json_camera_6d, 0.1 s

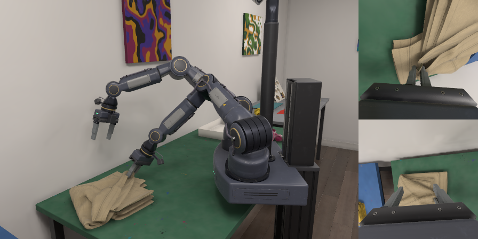R -352 78 1258, -27 96 11, 52 5 85, 80. L -223 253 1277, -57 81 15, -50 -20 -84, 10. Base. Camera 1416, -2 -97 -24
{"right": {"position": [-0.352, 0.078, 1.258], "rotation": [-0.808, -0.290, 0.514, 0.524, 0.047, 0.850], "gripper": 0.080}, "left": {"position": [-0.223, 0.253, 1.277], "rotation": [0.652, 0.554, -0.518, -0.501, -0.198, -0.843], "gripper": 0.010}, "base": [0.000, 0.000, 0.000]}

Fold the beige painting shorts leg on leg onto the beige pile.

{"right": {"position": [-0.352, 0.078, 1.258], "rotation": [-0.808, -0.290, 0.514, 0.524, 0.047, 0.850], "gripper": 0.080}, "left": {"position": [-0.223, 0.252, 1.276], "rotation": [0.650, 0.554, -0.520, -0.501, -0.202, -0.842], "gripper": 0.019}, "base": [0.000, 0.000, 0.000]}
